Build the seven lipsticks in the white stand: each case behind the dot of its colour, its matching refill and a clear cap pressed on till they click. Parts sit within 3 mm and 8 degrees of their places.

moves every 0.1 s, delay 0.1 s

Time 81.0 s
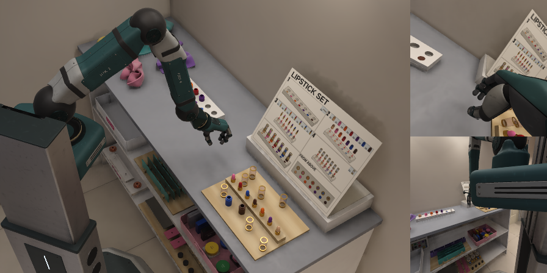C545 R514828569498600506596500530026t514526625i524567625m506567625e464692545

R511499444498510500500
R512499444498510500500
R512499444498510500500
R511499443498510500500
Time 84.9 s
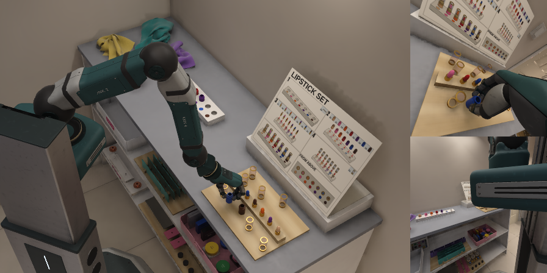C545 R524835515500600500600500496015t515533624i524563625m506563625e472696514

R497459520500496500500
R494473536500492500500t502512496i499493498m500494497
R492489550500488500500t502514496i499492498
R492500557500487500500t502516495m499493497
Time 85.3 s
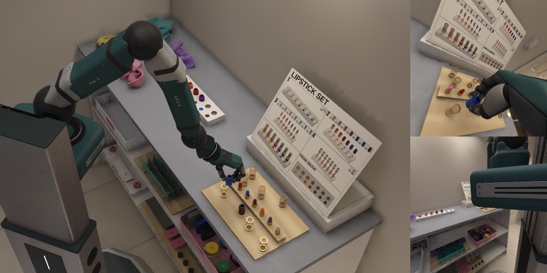C545 R523818523500600500600500502015t515533624i524563625m506563625e463683519

R491505558500487500500i498491497
R490507559500487500500
R490507560501487500500
R491507560501487500500
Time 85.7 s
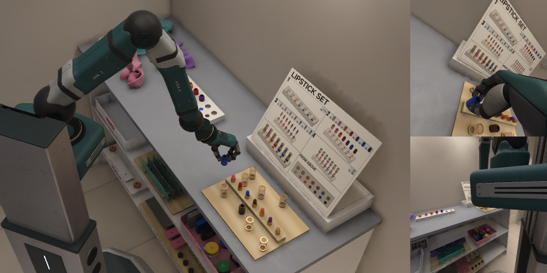C545 R520819546500600500598500521014t515533624i524562625m506562625e462684531

R490507559501487500500
R490506559501487500500
R489507559501488500500
R490507559501488500500
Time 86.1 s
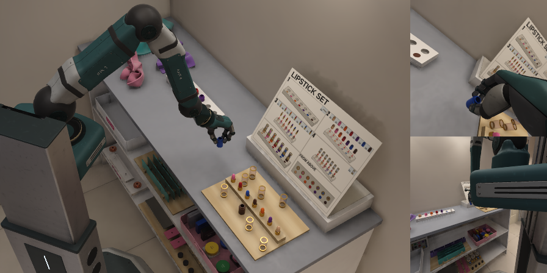C545 R516822570501600500592500539014t515533624i524562625m506562625e461688543

R490507559501488500500
R490506559501489500500
R489506559501489500500
R489507559501489500500
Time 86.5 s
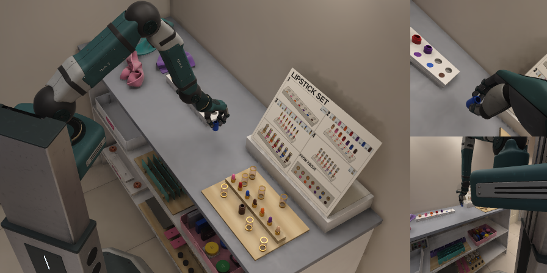C545 R513825594501600500584499554014t515533624i524562625m506562625e459693556

R490507558501490499500
R490507558501491500500
R490506556501491500500
R491506547501493500500
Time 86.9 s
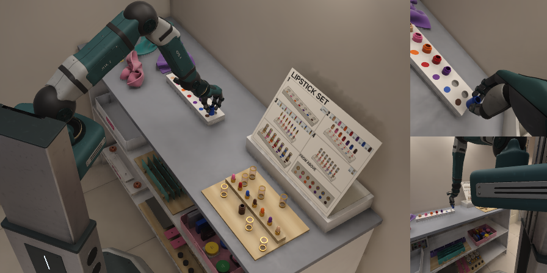C545 R509828618501600500576499565014t515533624i524562625m506562625e456700567

R493507535501495499500
R496507519501497500500
R498507506500499500500
R499505501
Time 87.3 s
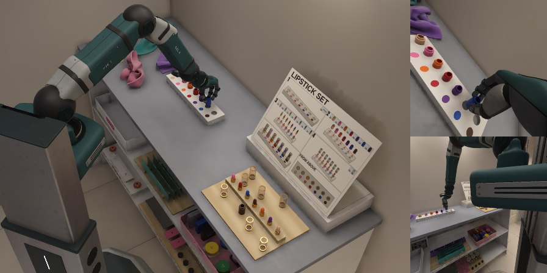C545 R507831633501600501570499571014t515533624i524562625m506562625e454707574

hold
R500501500
hold
hold
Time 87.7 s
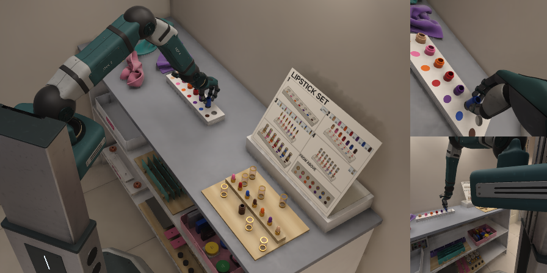C545 R507833633501600501570499571014t515533624i524562625m506562625e454708574

hold
R499501500501501500500
R499503499501501501500
R499505499500501501500
R500506499
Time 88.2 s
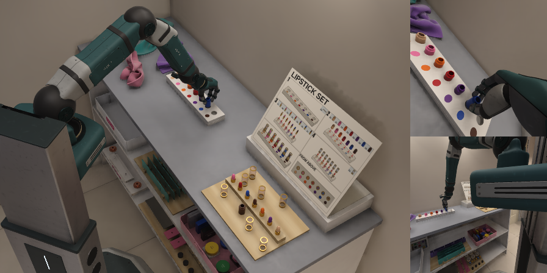C545 R507833633501600502571498571014t515533624i524562625m506562625e454708574

R500508500
R500509500
R499508500
R500506500
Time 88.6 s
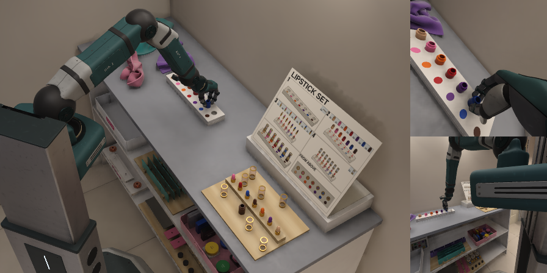C545 R507837633500600501571499570014t515533624i524562625m506562625e455711575

R500503500
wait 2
Rt502512496i499493498m500495498
Rt501504499i500498499m500498499
R500499500t500499500i500501500m500501500
R499497500t500497500i500503500m500503500
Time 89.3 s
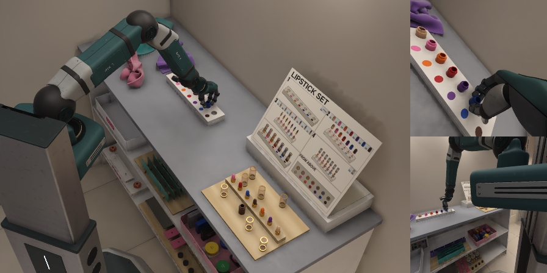C545 R507838633500600502571499570016t514532624i524563625m506563625e455712575

R500491500t500496500i500504500m500504500
R500485498
R503481489500502500500t500497500i500501500m500501500
R505480478500504500500t501498500
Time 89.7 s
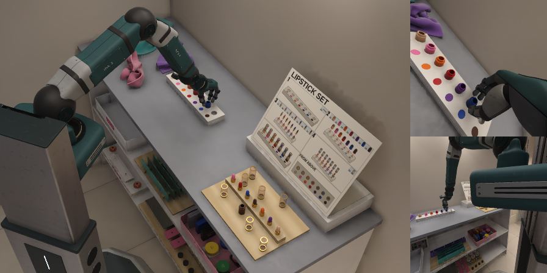C545 R506834632500600501571499570024t514528624i524567625m506567625e454709574

R509483464501507501500m501500500
R512489453501509501500
R513495447500510501500i500501500
R514498445500511501500
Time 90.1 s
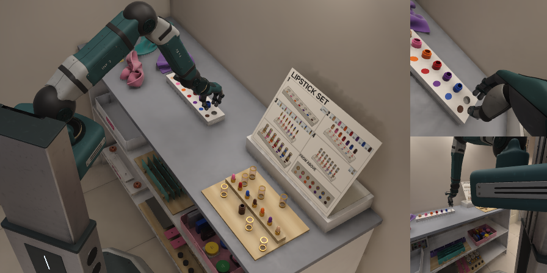C545 R510827617500600503579498562025t515527624i524567625m506567625e456700567

R514499445500511501500
R514500444500512501500
R514500444500512501500
R514500444500512501500
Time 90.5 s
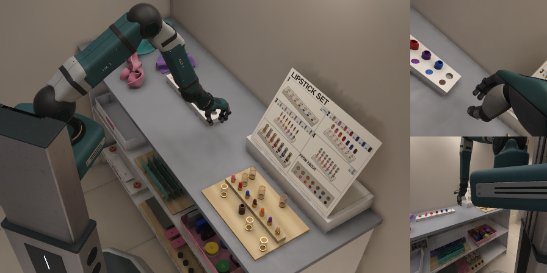C545 R515827594499600504588499548025t515527624i524568625m507567625e460695557

R514500444501513500500
R514500444501513500500
R514500444500513501500
R514500444500513501500
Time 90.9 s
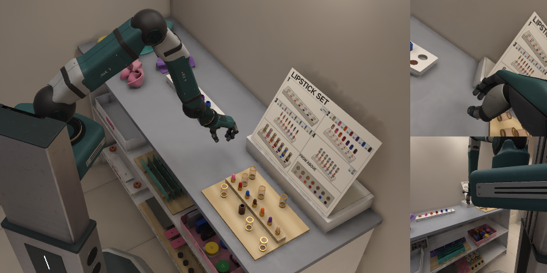C545 R520827574499600505594499533025t515527624i524568625m507567625e464693546

R514500443500513500500
R514500443500513500500
R514500443501514500500
R513500444501514500500
